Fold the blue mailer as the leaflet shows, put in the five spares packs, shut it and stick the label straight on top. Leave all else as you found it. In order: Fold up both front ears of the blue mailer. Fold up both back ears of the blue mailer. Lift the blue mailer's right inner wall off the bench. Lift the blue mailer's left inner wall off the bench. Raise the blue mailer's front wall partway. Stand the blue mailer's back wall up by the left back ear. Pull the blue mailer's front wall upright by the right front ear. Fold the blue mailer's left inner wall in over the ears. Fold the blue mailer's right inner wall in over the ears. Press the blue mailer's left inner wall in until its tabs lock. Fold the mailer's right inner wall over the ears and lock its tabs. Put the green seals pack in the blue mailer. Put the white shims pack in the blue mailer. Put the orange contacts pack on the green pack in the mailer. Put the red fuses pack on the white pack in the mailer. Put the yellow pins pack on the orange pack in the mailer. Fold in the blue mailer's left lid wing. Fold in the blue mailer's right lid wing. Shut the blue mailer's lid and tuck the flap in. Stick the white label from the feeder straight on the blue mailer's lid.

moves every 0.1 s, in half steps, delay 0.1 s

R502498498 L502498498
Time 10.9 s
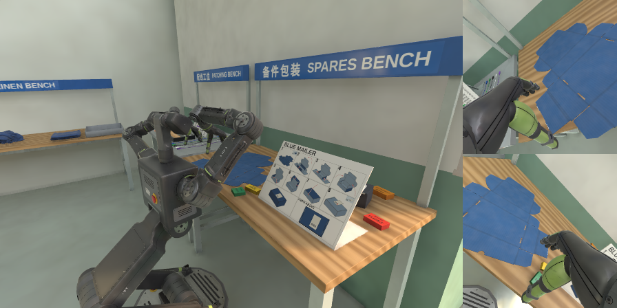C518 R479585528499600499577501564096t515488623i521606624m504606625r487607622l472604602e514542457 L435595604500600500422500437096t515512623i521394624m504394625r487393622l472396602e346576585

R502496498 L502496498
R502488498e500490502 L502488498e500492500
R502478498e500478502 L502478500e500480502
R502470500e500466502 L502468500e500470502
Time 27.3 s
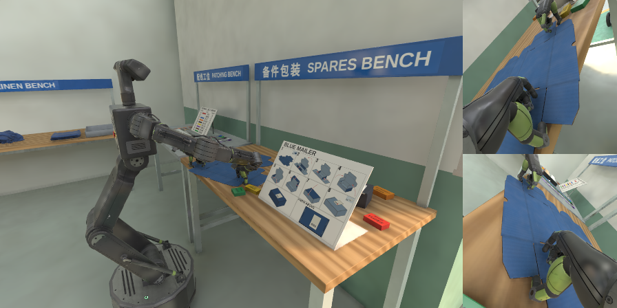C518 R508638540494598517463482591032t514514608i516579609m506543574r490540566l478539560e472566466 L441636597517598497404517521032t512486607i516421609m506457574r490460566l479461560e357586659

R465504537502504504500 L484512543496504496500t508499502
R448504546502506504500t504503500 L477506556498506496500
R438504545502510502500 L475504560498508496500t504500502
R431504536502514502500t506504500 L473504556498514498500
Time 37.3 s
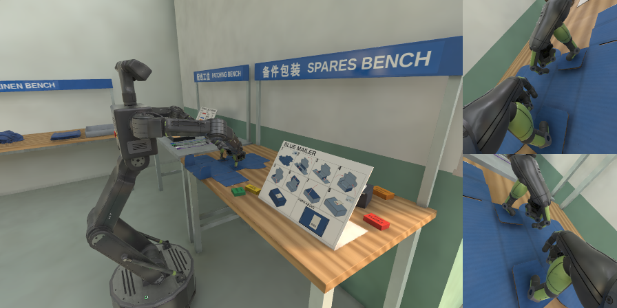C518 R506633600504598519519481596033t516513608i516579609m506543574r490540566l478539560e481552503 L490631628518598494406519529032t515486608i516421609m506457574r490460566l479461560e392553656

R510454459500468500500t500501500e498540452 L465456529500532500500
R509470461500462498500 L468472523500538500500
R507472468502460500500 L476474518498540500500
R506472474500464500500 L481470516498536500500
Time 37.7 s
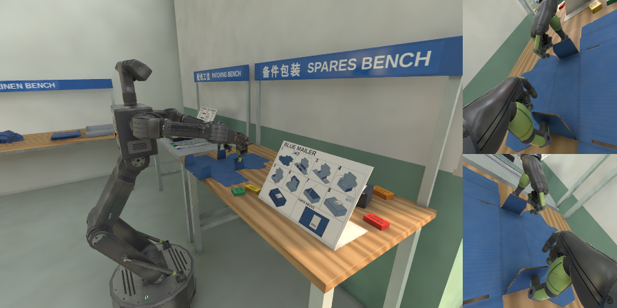C518 R509623592500598519496481598032t516514609i516579609m506543574r490540566l478539560e480559495 L484622634516598491416519550032t515486609i516421609m506457574r490460566l479461560e384560660

R508464479500470500500 L485464517500530500500
R505460486500482500500 L489460513500518500500
R505466492 L495464508
R502480496 L498478504
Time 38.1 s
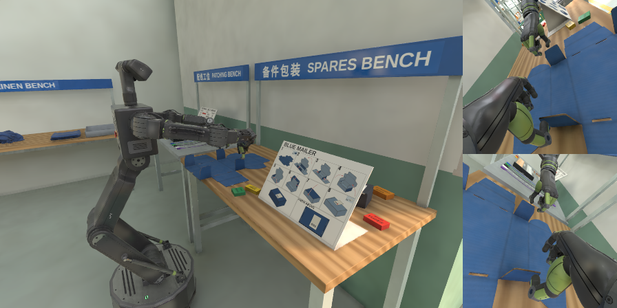C518 R510617589495598519478481596032t516514609i516579609m506543574r490540566l478539560e480558496 L482615637514598487426519565032t515486609i516421609m506457574r490460566l479461560e384560660

R500490498
L500498500
hold
hold
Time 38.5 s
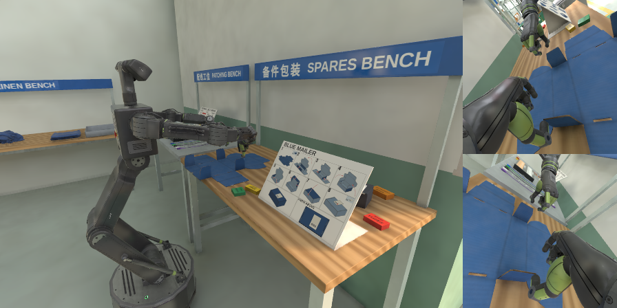C518 R511615588495598519479481596032t516514609i516579609m506543574r490540566l478539560e480558496 L482614638514598487426519564032t515486609i516421609m506457574r490460566l479461560e384559660

hold
R496498498
hold
R496498498
hold
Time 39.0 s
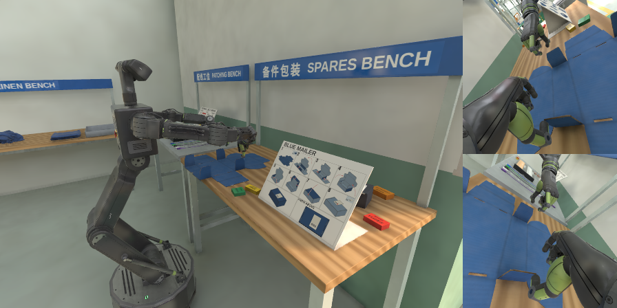C518 R511615588495598519479481596032t516514609i516579609m506543574r490540566l478539560e480558495 L482614638514598487426519564032t515486609i516421609m506457574r490460566l479461560e384559660

hold
R496492451500498500500 L473490460506510504500t500502503i499496506e496480506
R492490407500496500500 L448482421509520507500t500507511i499486516e487464513
R492498383500496498500e488494405 L436484402511524509500t500518515i500478514
R490514385500494500500e481502414 L436498404513524511500t500523510
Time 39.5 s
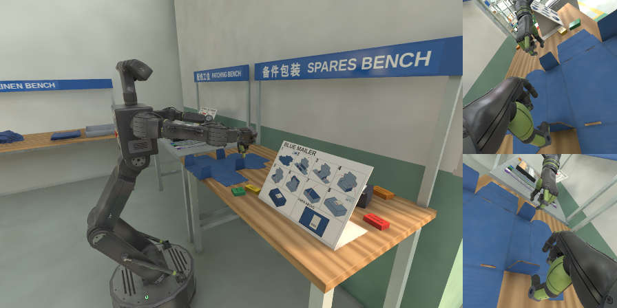C518 R510614576495598519477481595032t516514609i516579609m506543574r490540566l478539560e479556481 L475612628510599490432514572042t516491616i514410621m506457574r490460566l479461560e382553662

R493530393e478510426 L440514409511524511500t502517503i501492501
R494544401500496502500 L445532415509522509500t501508500i500495500
R494554407500496500500 L465560437505516506500t499503500
R493558413500496500500 L487578459504508504500
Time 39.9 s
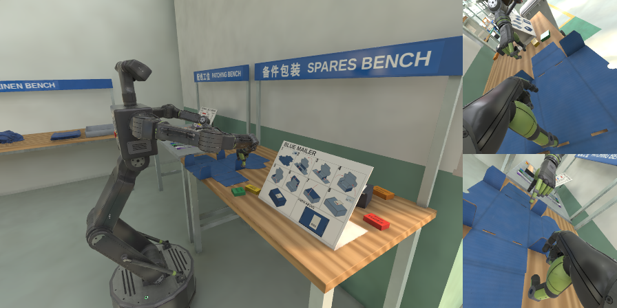C518 R509622553495598519474481595032t516514609i516579609m506543574r490540566l478539560e473560465 L462617609502600498444503583070t517511623i515395624m506457574r490460566l479461560e384553661

R492560427498496500500 L498562480t499501500
R495558445496498500500 L501528492
R494550473492498497500e500510504 L498508500
R492540495490500497500
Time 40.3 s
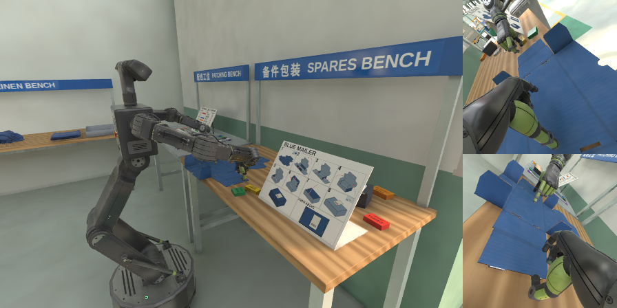C518 R508635538495598517472482594032t516514609i516579609m506543574r490540566l478539560e470564461 L462628605500600499446501584071t515513623i515396624m506457574r490460566l479461560e386557659

R496520506494500497500
hold
R498504500
hold
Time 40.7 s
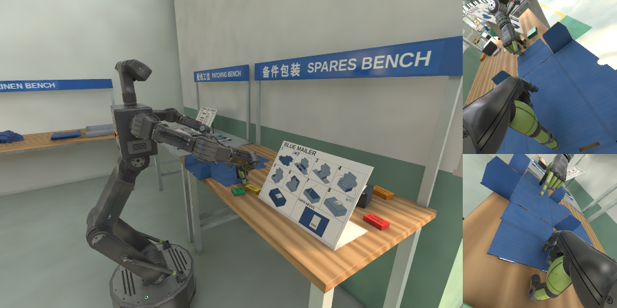C518 R507638539496599513472486595031t516515608i516579609m506543574r490540566l478539560e471564462 L462628605501600499446501584071t515512623i515396624m506457574r490460566l479461560e386557659

L498504500
L498512500
L498520500
Rt499499501 L498526500
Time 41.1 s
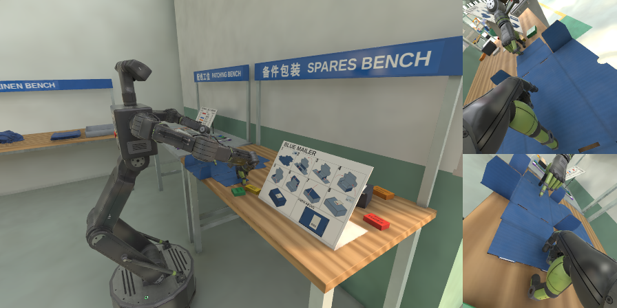C518 R507639539496599513472486595031t516515608i516579609m506543574r490540566l478539560e471564462 L462630605501600499446501584071t515512623i515396624m506457574r490460566l479461560e387559659

L498530500
R496502502 L498528502
R493502507 L498518502e502508496
R491502515t499499501 Li500497499e500506498
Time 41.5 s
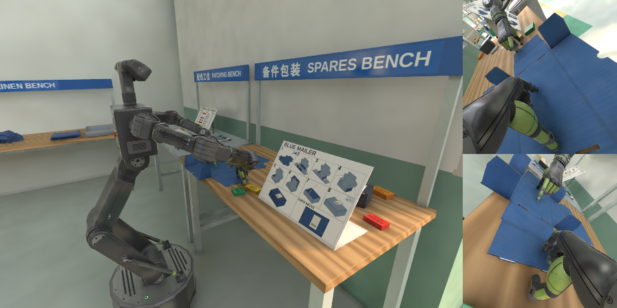C518 R507638539496599513472486595031t515515608i516579609m506543574r490540566l478539560e471564462 L462634605501600499446502584073t515514622i515397624m506457574r490460566l479461560e387562658

R488504519 Lt500497501
R486504519
R489504513 Lt499496501i499497499
Rt501499501 Li499497499
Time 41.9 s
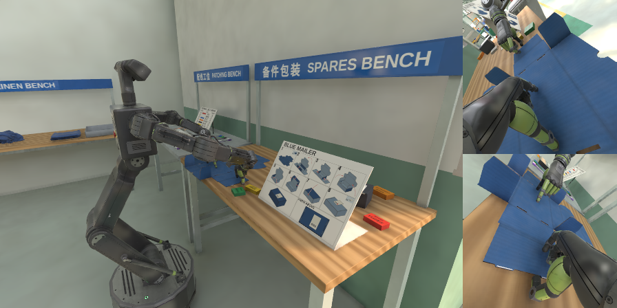C518 R505638542496599513472486595032t514514608i516579609m506543574r490540566l478539560e472564463 L462634605501600499446501584073t516514622i516396624m506457574r490460566l479461560e387561658

Lt499496501
Li500497498
Rt502499501 Lt499496501
L496520502i499496498
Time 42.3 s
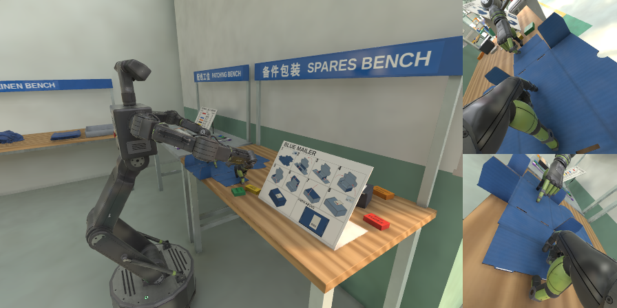C518 R505638542497599513472486595032t514514608i516579609m506543574r490540566l478539560e472564463 L462634605501600499446501584073t516513622i516395623m506457574r490460566l479461560e387561658

L494524501t498495501i499497499
Rt502500501 L494524503
Lt498496501
Rt503500501 Lt498500500i500501500
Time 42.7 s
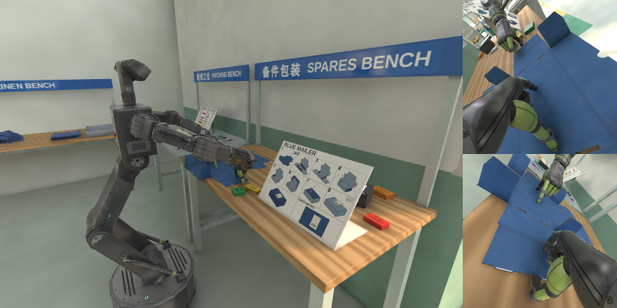C518 R505638542497599513471486595032t515514608i516579609m506543574r490540566l478539560e472564463 L462635605501600499445501584074t515514621i515392622m506457574r490460566l479461560e388561658

Lt497502499
Li500502501
Li500504502
Li501506502
Li501507502
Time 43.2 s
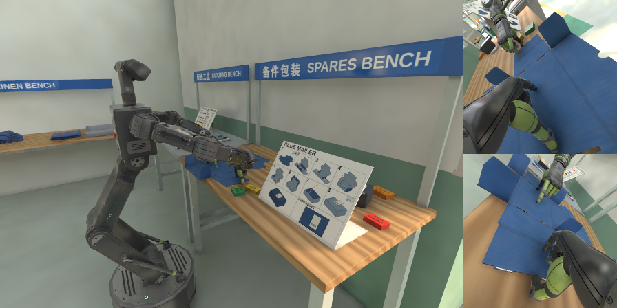C518 R505638542497599513471486595031t515515608i516579609m506543574r490540566l478539560e472564463 L463635604502600498445502584075t515516620i515394623m506457574r490460566l479461560e387562658

Li501508502
L491524507i501509503
L491524507502502502500i501511503
Li501512504
Lt496499501i501513504
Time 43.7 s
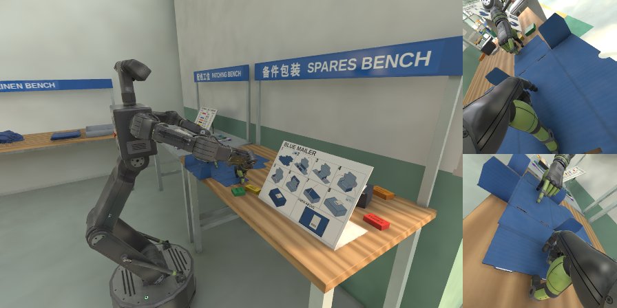C518 R505638542497599513471486595031t515515608i516579609m506543574r490540566l478539560e472564463 L463635604502600498446503584076t515517620i515395624m506457574r490460566l479461560e387562658

Rt503499501 Li502513504
Li502513503
Lt496498500
R494502503494500499500t502498501 L491524507i502511502
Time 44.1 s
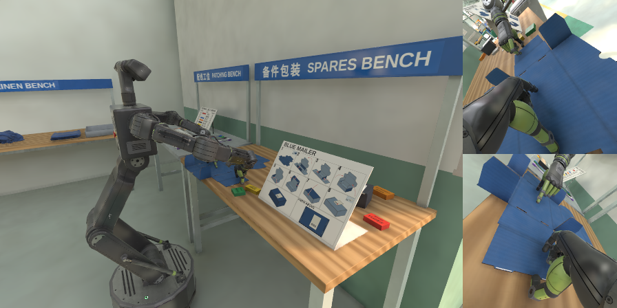C518 R505638542497599513471486595031t516515608i516579609m506543574r490540566l478539560e472564463 L463634604502600498445503584076t515518620i515397624m506457574r490460566l479461560e387562658

R493502507484500497500 L494524505
R493496507478500494500 L494524503i502512503
R494488505476500494500
R496478506482502494500t501501500 Lt495497501
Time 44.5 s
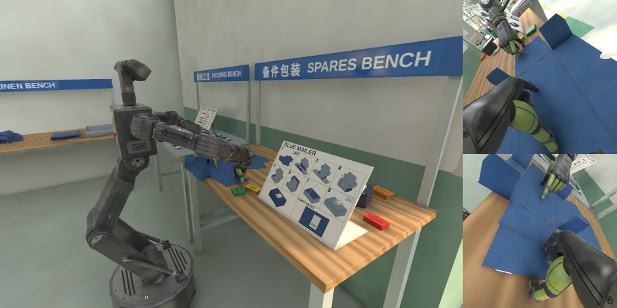C518 R505638542500600502471498596033t517513609i516579609m506543574r490540566l478539560e473562465 L463634604503600497445504584076t515519619i515398624m506457574r490460566l479461560e387563658

R495474508
R495474508502500500500t500502499
R493472509510500505500
R493472511516500505500t500503498 Lt494496501
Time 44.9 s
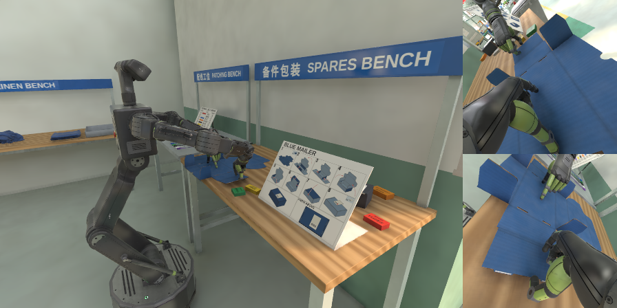C518 R504633543500600499471501596034t517512610i516579609m506543574r490540566l478539560e474558465 L463634603503600496445505584076t515519619i515398625m506457574r490460566l479461560e387563658

R491474511520500506500t499503498
R491476513520500506500
R491478515520500506500t499504498
R491480515516500505500e497502494
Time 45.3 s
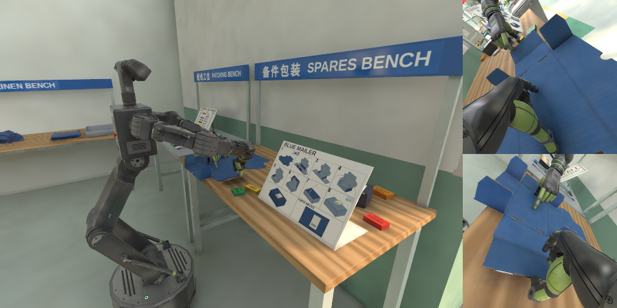C518 R503628545497599512472487595033t516513609i516579609m506543574r490540566l478539560e472559462 L463634603503600496445505584076t513519619i515399625m506457574r490460566l479461560e387563658

R493490511510500503500t500505498e500496498
Rt500504498e502500502
Lt497497501
Rt499504499
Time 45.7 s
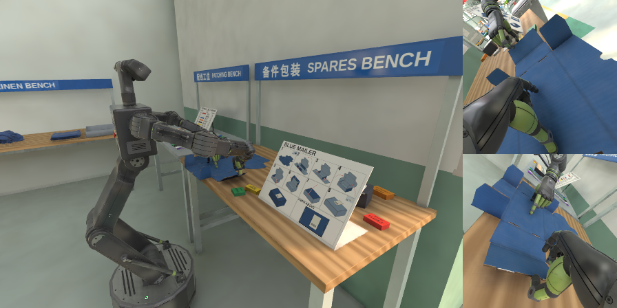C518 R503627545496599516472484595031t516515607i516579609m506543574r490540566l478539560e471559461 L463634603503600496445505584076t513518619i515399625m506457574r490460566l479461560e387563658

hold
Lt498497502
Rt499503500
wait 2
Rt499503500
Lt498496501
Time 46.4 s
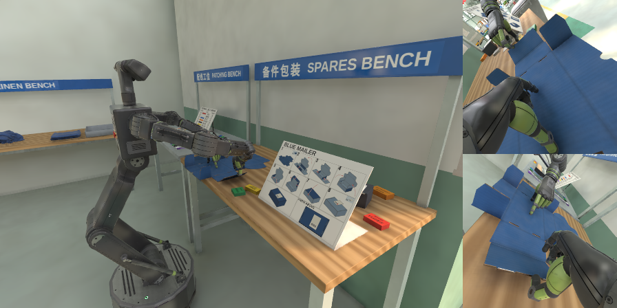C518 R503627545495599516472484595032t516514608i516579609m506543574r490540566l478539560e471559461 L463634603503600497445505584076t513519619i515399625m506457574r490460566l479461560e387563658

hold
Lt499496501
Rt498504500
hold
Lt499497502
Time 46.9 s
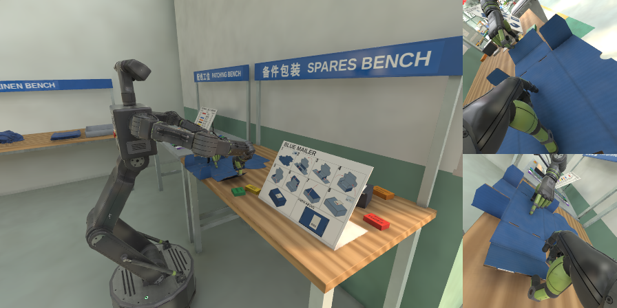C518 R503627545495599516472484595032t516514608i516579609m506543574r490540566l478539560e471559461 L463634603503600496446505584076t514518618i515399625m506457574r490460566l479461560e387563658

hold
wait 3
Rt499505499
R497502508
R507514493498500500500
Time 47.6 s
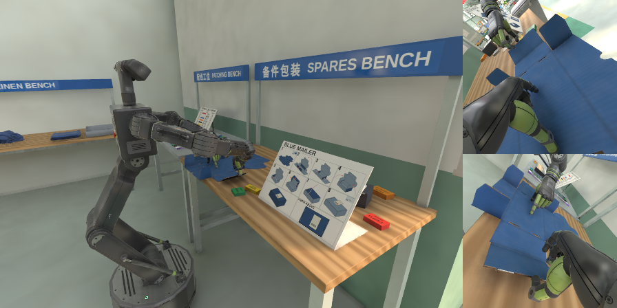C518 R503627545495599516472484595032t515514608i516579609m506543574r490540566l478539560e471559461 L463634603503600497446505584076t514519619i515399625m506457574r490460566l479461560e387563658

R518530475496500500500t499505499 Lt499497501
R521538470t500501500
R516538475502500500500t501497500
R507534489506500501500
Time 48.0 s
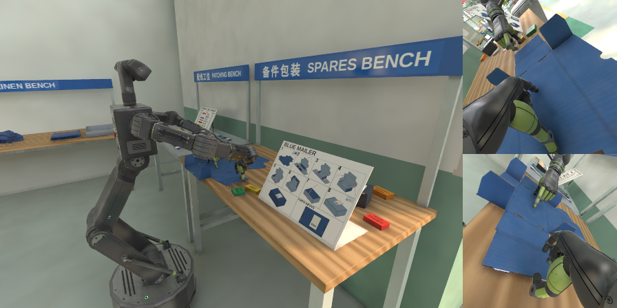C518 R506633540495599514472485595028t515518608i516579609m506543574r490540566l478539560e471561461 L463634604503600497446504584076t514518619i516398625m506457574r490460566l479461560e387563658

R498526502508500501500
R491512515506500501500
R484502527
R481494531
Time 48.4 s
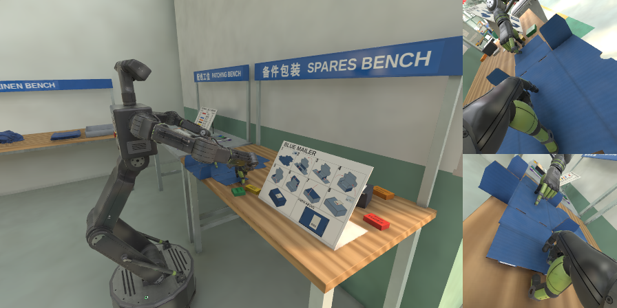C518 R505638541495598518472481594031t515515608i516579609m506543574r490540566l478539560e471565462 L464634604503600496446505584076t514518619i516398625m506457574r490460566l479461560e387563658

R482488529
R481470531t501502500e506486504
R479454530e506478501 Lt500497502
R477448532e506472499
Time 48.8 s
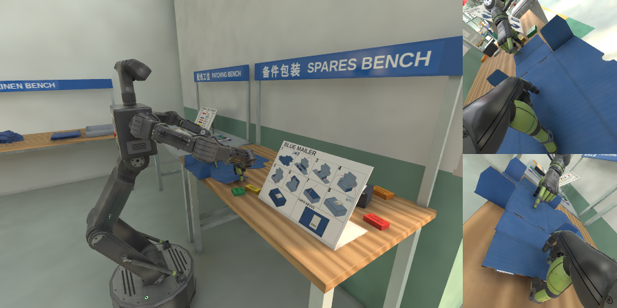C518 R503632546495598518472481594035t514511609i516579609m506543574r490540566l478539560e471562462 L464634604504600496446506584074t513518619i516402626m506457574r490460566l479461560e387563658

R475452536t502505499e506480503 Li501506501
R473454540e506482504
R470458542t503506499 Lt501497501i501506501
R468454547 Lt502497501
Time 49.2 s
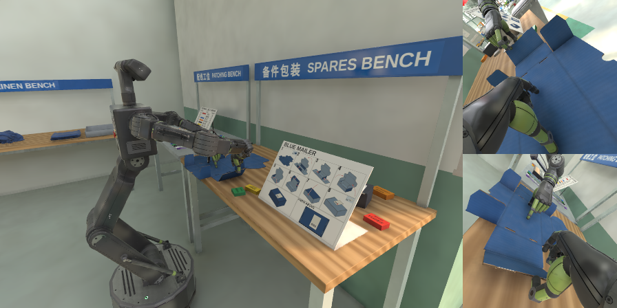C518 R500623551495598518472481594032t515514608i516579609m506543574r490540566l478539560e472558462 L464634604504600496446505584074t513518619i515402626m506457574r490460566l479461560e387563658

R466448549
R463446555500500502500
R461452559
R458462565e517478538 Lt502499501
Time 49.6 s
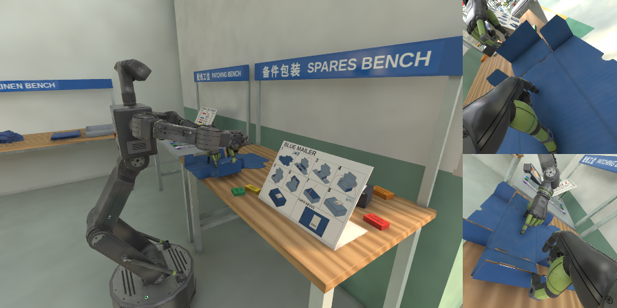C518 R492611564494598518472481594030t516516608i516579609m506543574r490540566l478539560e475553467 L464634604503600496446505584073t514517619i516401625m506457574r490460566l479461560e387563658

R458472569e517480542
R458482569t502501500e516484546
R463492559t501501501
R493494507t501500501 Lt502498501i500508502
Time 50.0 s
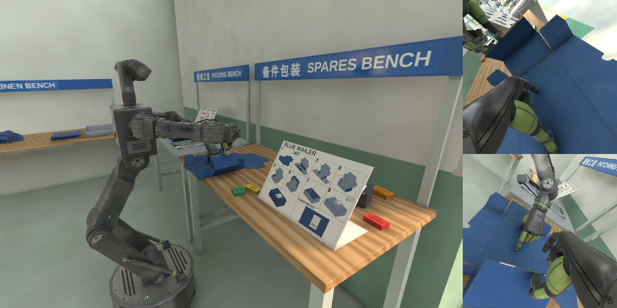C518 R485608577494598518472481594030t517516608i516579609m506543574r490540566l478539560e478550474 L464634604504600496446505584074t514518619i516401625m506457574r490460566l479461560e387563658

R530490448
R549484416 Lt503498501
R549478414t500499500e480496446
R537464437t499499500 Li501507501
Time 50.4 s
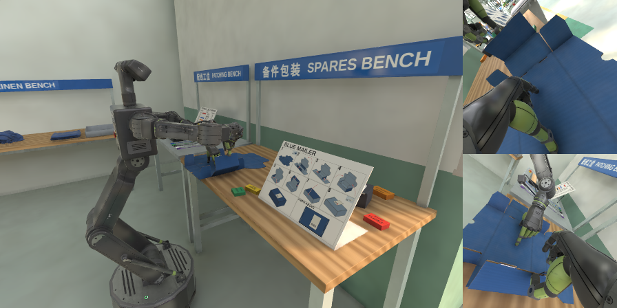C518 R492604564494598518472481594030t517515609i516579609m506543574r490540566l478539560e475550466 L464634604504600496446505584073t514518619i515402626m506457574r490460566l479461560e387563658

R521452466
R509444485
R505446490
R503462494
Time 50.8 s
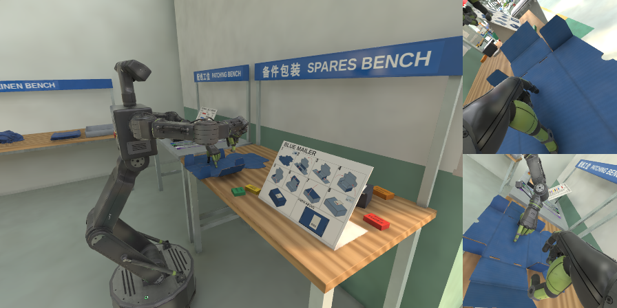C518 R495593559494598519472481594031t516515608i516579609m506543574r490540566l478539560e473547462 L464634604503600496446505584074t514518619i516401625m506457574r490460566l479461560e387563658

Li500508502
hold
hold
hold
Lt503499501
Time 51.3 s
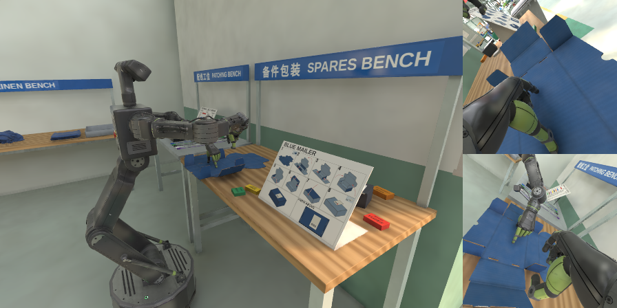C518 R495592558494598518472481594031t516515608i516579609m506543574r490540566l478539560e473546462 L463634604504600496446505584074t514518619i515401626m506457574r490460566l479461560e387563658

R500500502
R500500504
Li501507501
hold
hold
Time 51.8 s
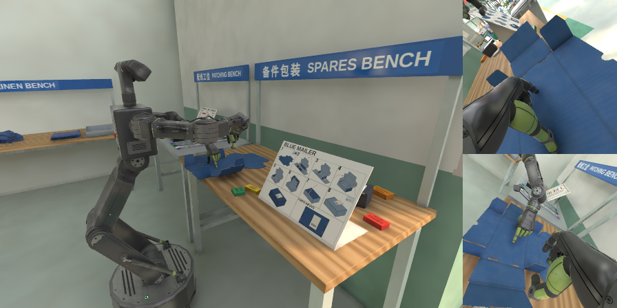C518 R496592559494598518472481594031t516515608i516579609m506543574r490540566l478539560e473546462 L464634604504600496446505584074t514518619i515401625m506457574r490460566l479461560e387563658

Lt504498501
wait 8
Li500508502
hold
hold
Lt503499501
hold
hold
Li500507501
Lt503498501
hold
hold
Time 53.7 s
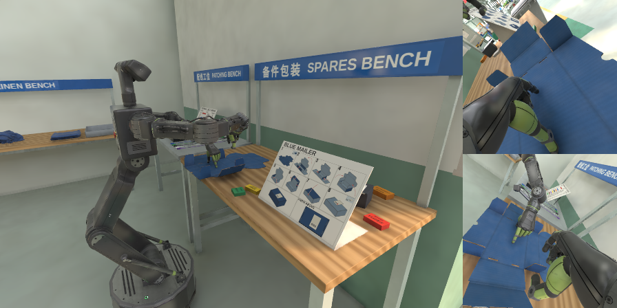C518 R496592559494598518472481594031t516515608i516579609m506543574r490540566l478539560e473546462 L464634604504600496447505584074t515518619i515401625m506457574r490460566l479461560e387563658

hold
Li501508502
hold
R491500511498498498500t499496506i499507511 L490518503t501486504i500513502
R464500543492490495500t500490513i499518517e515486535 L490490505t501481505i500513496e502478502
R438506573486482495500t500478514i500524512e526478566 L485464517504498504500i500512495e491466511
R426518586485480493500t500478508e529482583 L476454542500496500500t500488503i500509489e470466524
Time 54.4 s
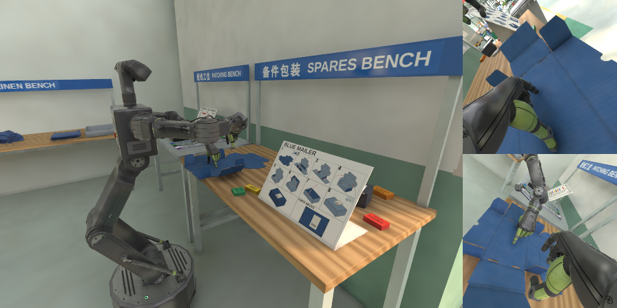C518 R491593564495599515467485593046t516508618i514594624m506543574r490540566l478539560e476544470 L463632604502600497446503584055t515505623i515413625m506457574r490460566l479461560e386560659

R425532584485482493500t500484502i501508499e525492588 L463462563498492498500
R429544578487482493500t499493500e520502594 L455476576496490496500t499499497i500503492
R440558565490484495500e515514588 L455486582494490496500t500495494i501504493
R465584539494492497500e509532559 L455496586492492495500t501490486
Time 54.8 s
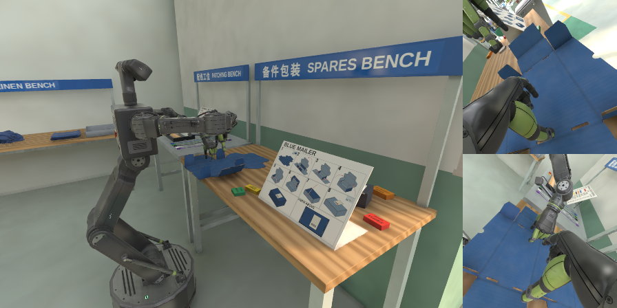C518 R478599580498600504455496589072t516488623i515606624m506543574r490540566l478539560e480543484 L457626616504600496442505581044t515497624i515417614m506457574r490460566l479461560e376557665

R487602517e501548530 L456500589494490496500t501485490i500505500m500500499r500500499l500500499
R497612506e500558524 L455508584494490496500t500501500i500500499m500499500l501500500
R497596506 L457506585494490496500t500501498m500499500
R496566502 L453516584494490497500t499500498i500501500m499500500
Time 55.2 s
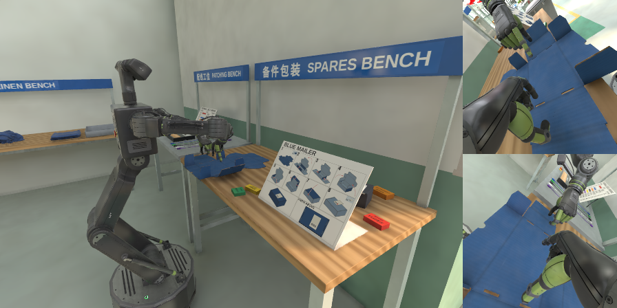C518 R473623586499600501452499587072t515488623i515606624m506543574r490540566l478539560e481555495 L446627637509599491436513576033t516487616i516422610m506456574r490460566l479461559e356560669

R498526502 L457512585494490496500t500488495i501509499m500500497r500500498l500500498
L457522581494492496500t500499495i500499500m500501500r500500501l499500500e468510499
R498502498 L464526567496492496500t500498499i501502498m500500499r500500499l500500499
L481526537500496500500t500505497i500494500m500500502r500500501l500500501
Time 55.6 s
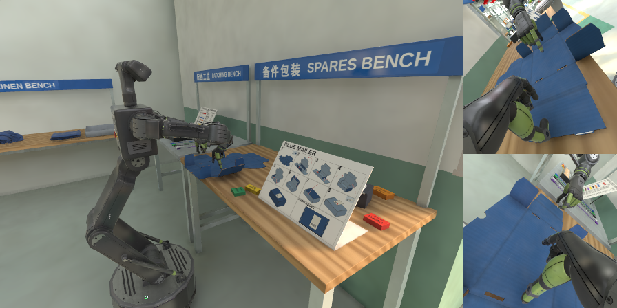C518 R473629587499600501452498587072t515488623i515606624m506543574r490540566l478539560e480556495 L438631656513598487432518571026t516482610i516425609m506457573r490460565l478461559e347562669

R500502496 L496526506504498504500
R500504496 L505524492506500504500
R500512496 L503522492506500504500i499499500
R498522498
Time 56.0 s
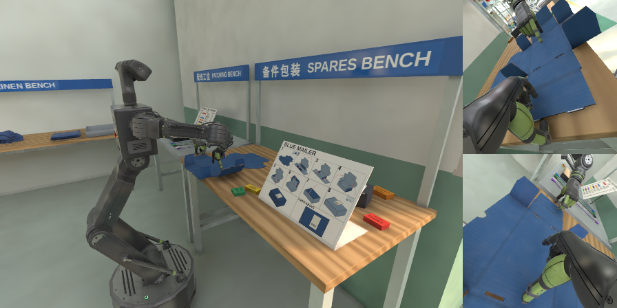C518 R473630587499600501452498587072t515488623i515606624m506543574r490540566l478539560e480557495 L436636658511599489430516570031t516485609i516421609m506456574r490460566l478461559e348564669

R498528500
R500530500
R500526498 L501504494
R500516496 L503504488t500501501
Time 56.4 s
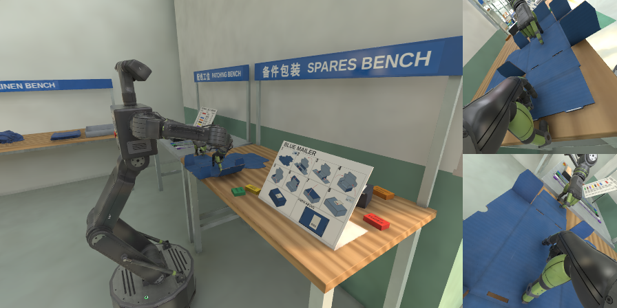C518 R473636587499600501452498587073t516486622i515606624m506543574r490540566l478539560e480561497 L436637658510599490430514570031t515485608i516421609m506456574r490460566l478461559e349564669

L508504481
Rt499503501 L512504477
R501514492502500502500t499504501i500499500 L512504479t501501501
hold
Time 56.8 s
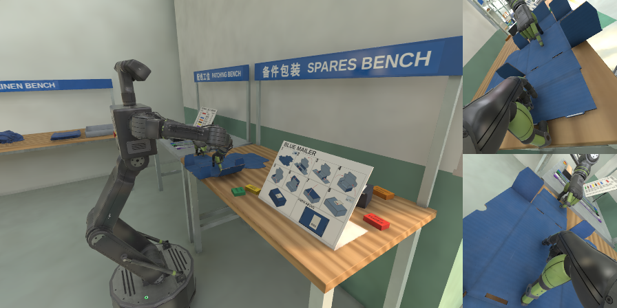C518 R473636587500600501452499588075t516485622i515606624m506543574r490540566l478539560e480561497 L438637656510599491430513570032t515486608i516421609m506456574r490460566l478461559e350564669

Rt499506502
Lt502499501
Rt500507502
Rt500506502
Rt500503501 Lt502498501
Rt499501500i500498501
R501516494t499499500
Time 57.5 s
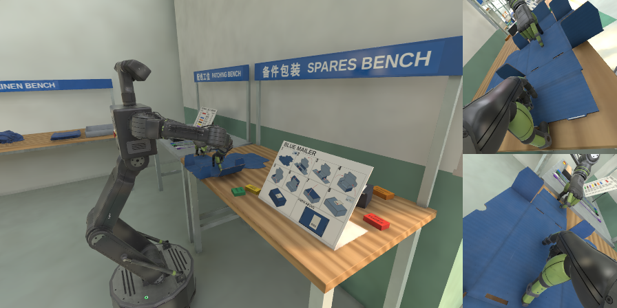C518 R473636587500600501452499588075t515485621i515607623m506543574r490540566l478539560e480561497 L438637655510599491430513570033t515487608i516421609m506456574r490460566l478461559e351564669

R501522494i500497501 Lt502497501
R501524494
R501526492
Ri499497501 Lt502496500
